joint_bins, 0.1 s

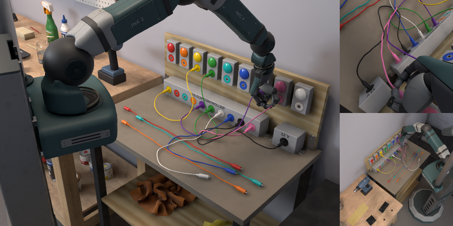R joints -7 60 72 35 -109, 714 39 1011, 44 -52 -73, -19 74 -64, 0, tips 17 38 106, 19 54 109, 7 45 62. Torso joints 824. Base. Camera -62 -852 1656, 35 79 -51, 91 -41 -1

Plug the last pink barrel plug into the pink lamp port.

128 129 126 129 128 1 128 128 128 128 128 128 128 128 128 128 128 128 128
